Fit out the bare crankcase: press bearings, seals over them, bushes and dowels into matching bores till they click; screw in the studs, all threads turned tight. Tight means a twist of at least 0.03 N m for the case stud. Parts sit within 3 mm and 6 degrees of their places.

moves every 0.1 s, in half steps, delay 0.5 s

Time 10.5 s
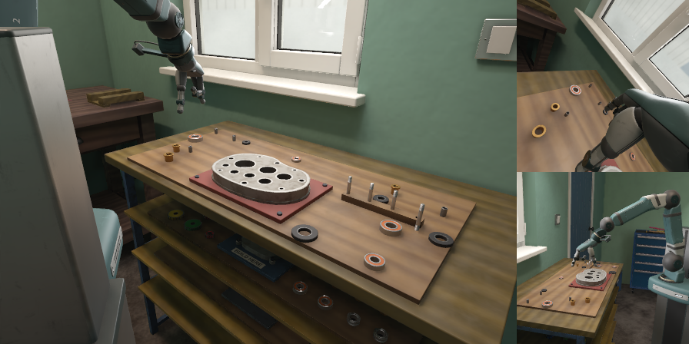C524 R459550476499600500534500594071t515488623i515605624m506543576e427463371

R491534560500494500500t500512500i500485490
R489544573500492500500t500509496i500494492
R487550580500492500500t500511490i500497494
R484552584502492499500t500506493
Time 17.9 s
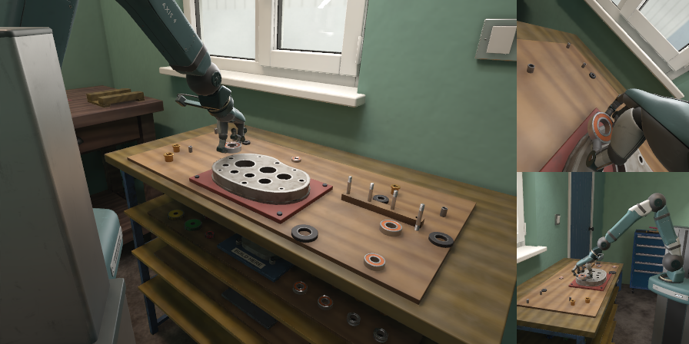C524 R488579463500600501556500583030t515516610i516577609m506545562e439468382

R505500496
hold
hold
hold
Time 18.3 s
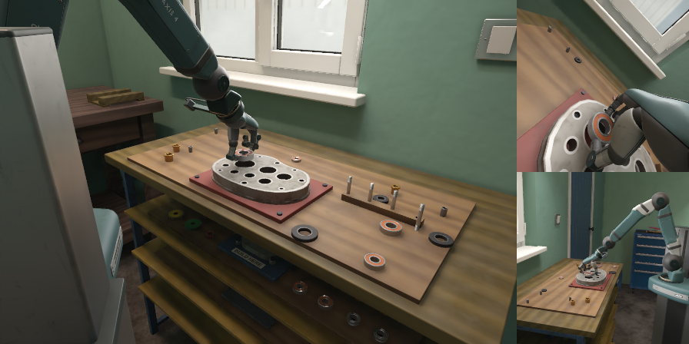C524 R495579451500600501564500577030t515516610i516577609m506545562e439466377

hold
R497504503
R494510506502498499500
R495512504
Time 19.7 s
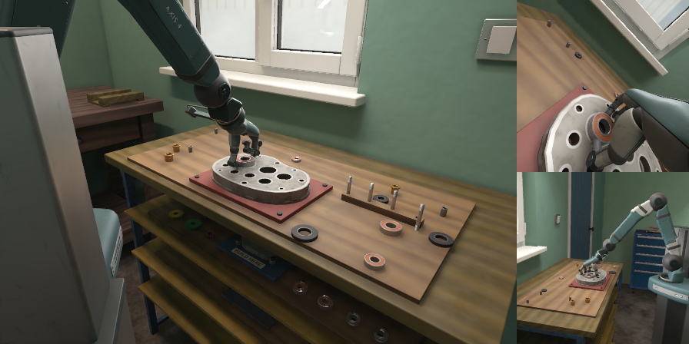C524 R496583450500600500564500577030t515516610i516577609m506545562e441467378

R500494500
R500492500t499500501
R500488500t500500499i500502501m500499504
R500484500t500499499m500499506
R505482490500502500500t500498499i499503501
R516482473500506500500t500498500m500500506
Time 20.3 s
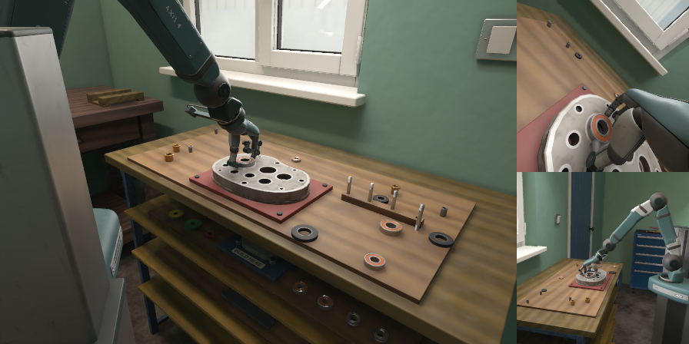C524 R496582450500600500564500577032t515514611i516578611m506545562e441467378

R532486451500512500500m500500506
R547492432500520500500
R557494418500524500500m500500503
R563496409500526500500
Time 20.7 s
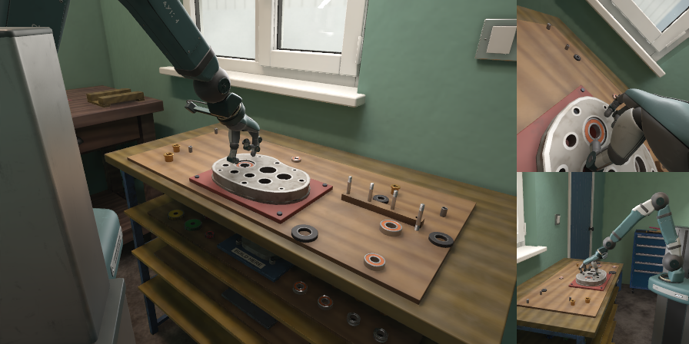C524 R496580450500600500564500576032t515514611i516580612m506544567e439467377

R562500408498526501500
R564502407498526501500
R566502406500526500500
R565502404499528498500
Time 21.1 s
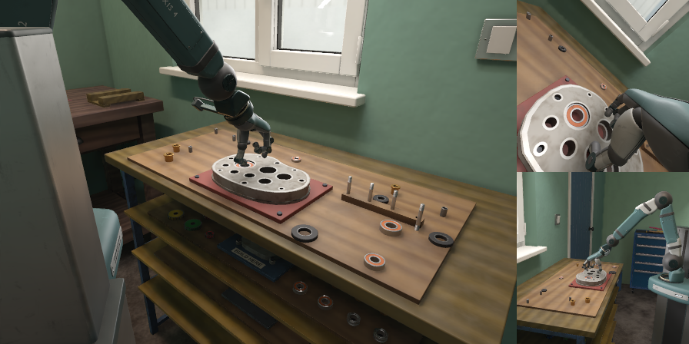C524 R504577439500600501573499569034t515513611i515581612m506544573e438465372

R564504403499526498500
R565506404498526501500
R565508404498526501500
R563510403499526498500
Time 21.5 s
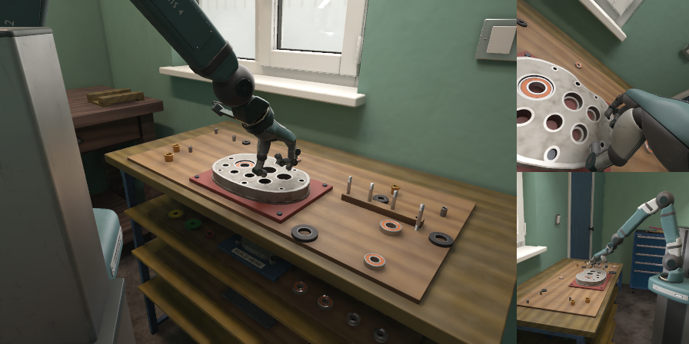C524 R516577420500600500585500553035t515513611i515581612m506544574e439465367

R563510403499524498500
R563512405499524498500
R561514406500522500500
R558518409498520501500
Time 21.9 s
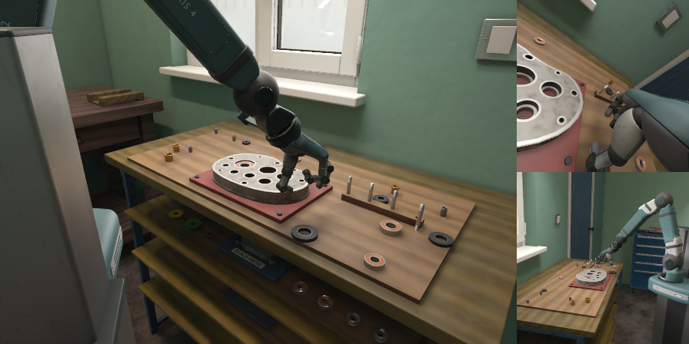C524 R530578401499600500594500535035t515513611i515581612m506544574e443465364

R551520420499518498500
R542522435499514498500
R527522453499508498500
R516520472500504500500
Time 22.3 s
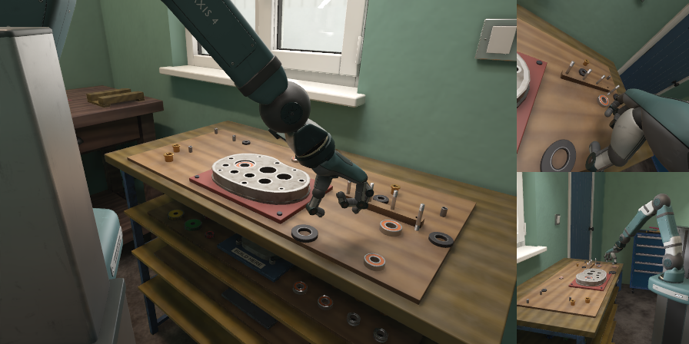C524 R543580382500600501599500517035t515513611i515581612m506544574e451467362

R506514487500502500500
R503506495
hold
hold
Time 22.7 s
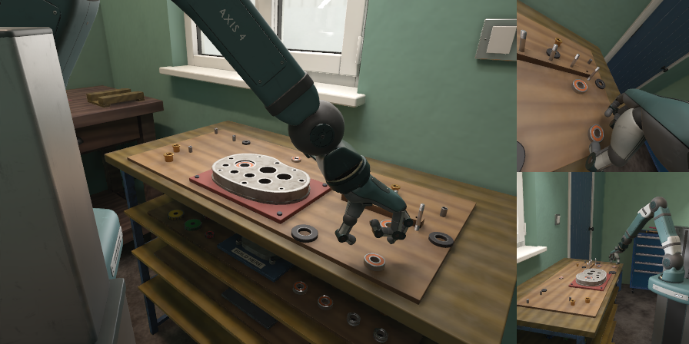C524 R553585367500600500600500505035t515513611i515581612m506544574e460471358

hold
hold
R499512503
R500522506500498500500
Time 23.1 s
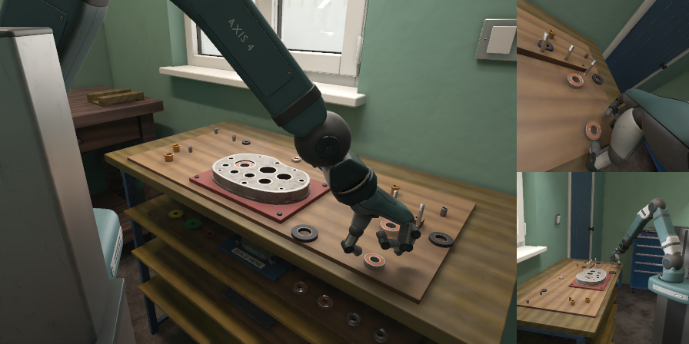C524 R555587365500600500600500504035t515513611i515581612m506544574e463473357

R499522504
R501516502
R500512500
R500508500
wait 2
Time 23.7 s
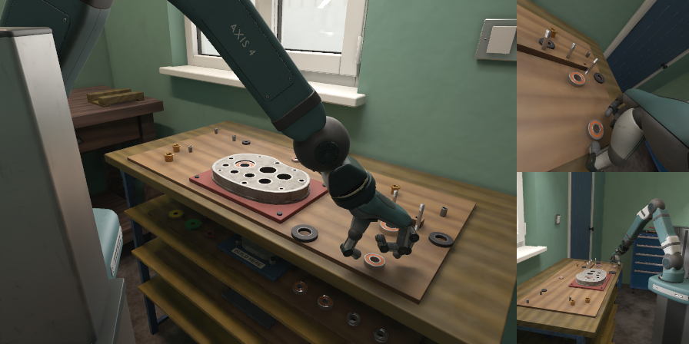C524 R554590365500600500600500504035t515513611i515581612m506544574e465474358

R500500500
hold
Rt501505495i501495495
hold
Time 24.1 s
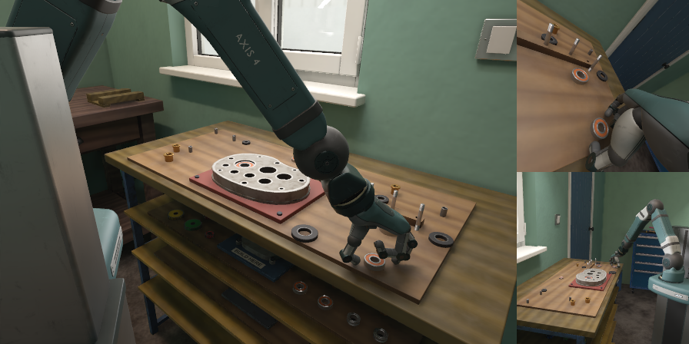C524 R555592365500600500600500505035t515513611i515581612m506544574e466475358

Rt501504496i501496496
Rt501505499i501497499
Rt501505500i501495500
hold
Ri500495500
Rt500502500i500495500
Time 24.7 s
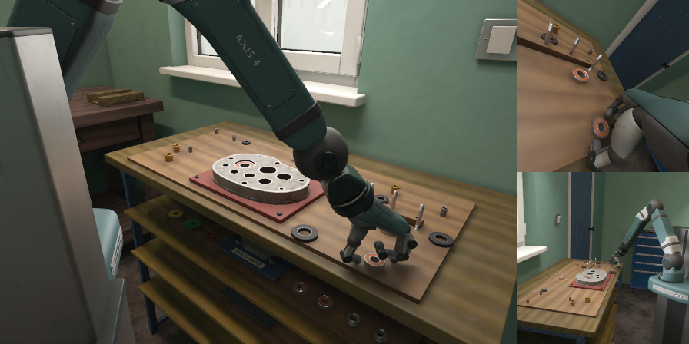C524 R554593365500600500600500505029t516516608i516577608m506544574e467475358

Ri500495500
Rt499497500i500495500
Rt500497500i500500501
Rt500502499i500498499
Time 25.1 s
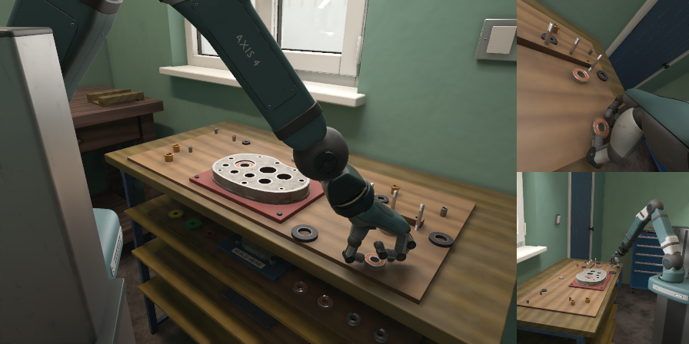C524 R554593365500600500600500505021t517521607i517572607m506544574e467475358

Rt501507498i501496498m500500497
Rt501509498i501493497
Rm500500497
Ri501492497m500500497
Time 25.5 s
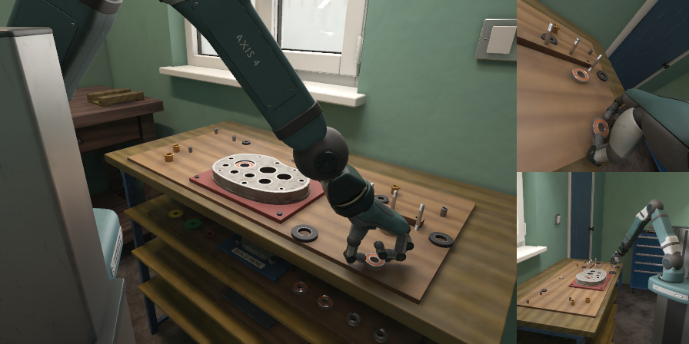C524 R555593365500600500600500505018t517522607i517567608m506544574e467475358

Rm500500497
R500498500m500500497
R500496500
R500490500m500500497
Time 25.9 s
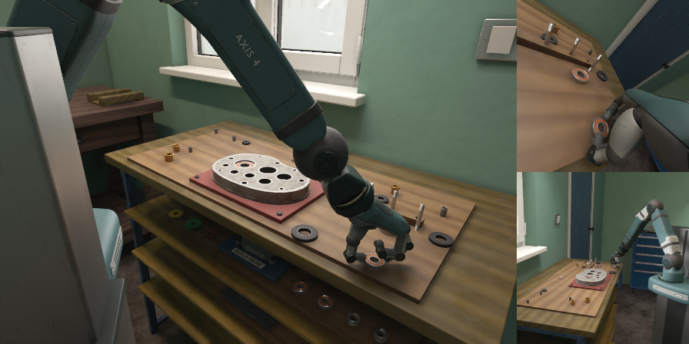C524 R554593365500600500600500505017t517523607i517568608m506544571e466475358

R499484503
R491476518500496500500
R480470536500492500500t499507497m500500497
R468468561500486500500
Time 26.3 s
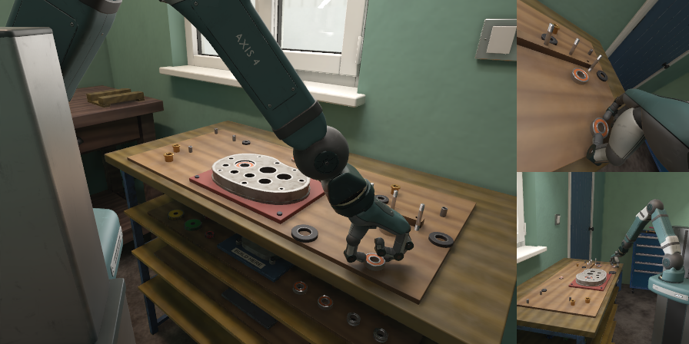C524 R554592365500600500600500505017t517523607i517568608m506544568e466475358

R458472582500482500500
R452474596500478500500
R450478601500476500500
R450480603501476502500
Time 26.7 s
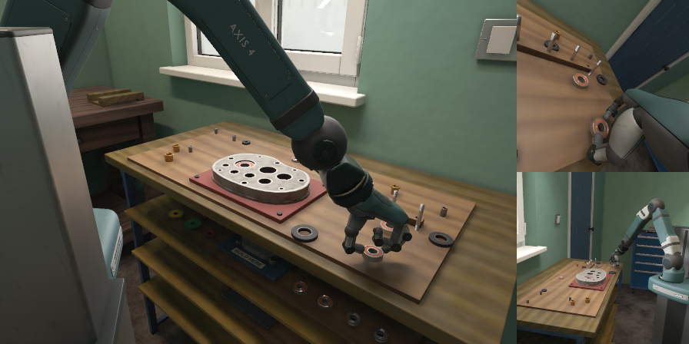C524 R553588368500600500600500507017t517524607i517568608m506544565e464473358

R448482604501474502500
R448486604501474502500
R449488606502474499500
R449490606502474499500
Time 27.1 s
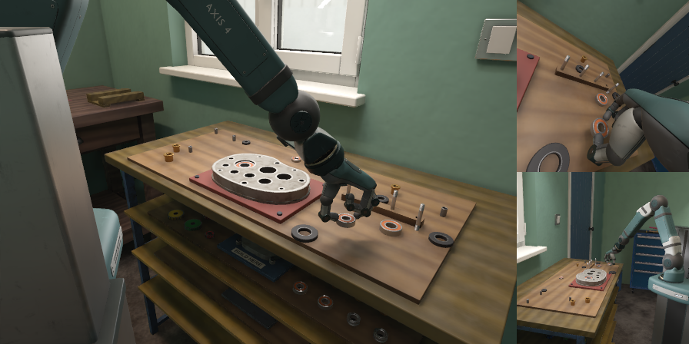C524 R544582385501600500598499521017t517524607i517568608m506544563e455469362

R450494601501476502500
R457498586501480502500
R464502569502484499500
R476506548502490499500
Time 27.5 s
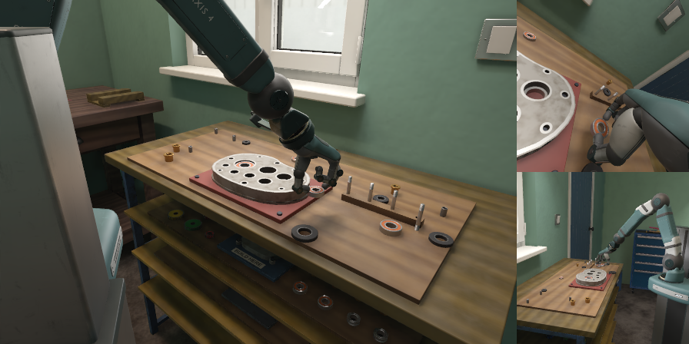C524 R533579406500600499592500539017t517524607i517568608m506544563e448467366

R484508528501494502500
R492506515
hold
hold
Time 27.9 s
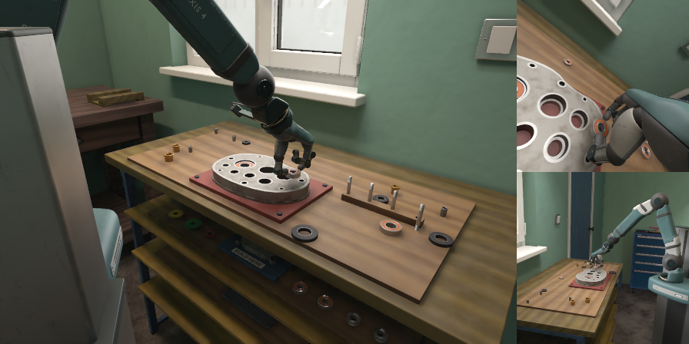C524 R524578425500600500584500554017t517524607i517568608m506544563e445467370

hold
R497504503500498500500
R494508506
R496510506
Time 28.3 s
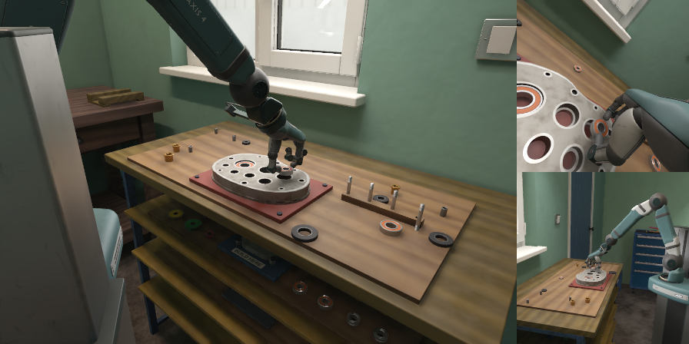C524 R521579430500600500582500557017t517524607i517568608m506544563e446467373

R499510503
R500512500
R500514500
R500512500
R500508500
